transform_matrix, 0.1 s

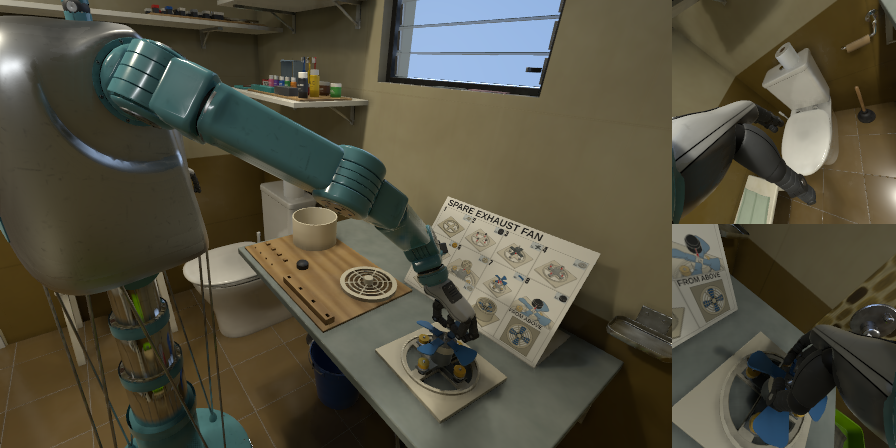R 438 -584 89, 13 3 -99, -21 -98 -6, 14, tips 17 26 107, 17 67 108, 7 43 67. L 366 446 157, 0 0 -100, -91 -42 0, 96, tips 15 12 123, 21 -106 124, 4 -106 125. Base. Camera -194 -767 627, 69 59 -42, 66 -75 4
right matrix: 0.969 -0.207 0.134 0.438 -0.213 -0.977 0.027 -0.584 0.125 -0.055 -0.991 0.089; gripper: 0.014; thumb: 0.017 0.026 0.107; index: 0.017 0.067 0.108; middle: 0.007 0.043 0.067
left matrix: 0.424 -0.906 0.002 0.366 -0.906 -0.424 -0.003 0.446 0.003 0.000 -1.000 0.157; gripper: 0.096; thumb: 0.015 0.012 0.123; index: 0.021 -0.106 0.124; middle: 0.004 -0.106 0.125
base: 0.000 0.000 0.000

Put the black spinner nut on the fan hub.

right matrix: 0.969 -0.208 0.133 0.438 -0.214 -0.977 0.028 -0.585 0.124 -0.055 -0.991 0.105; index: 0.017 0.068 0.107; middle: 0.006 0.043 0.073
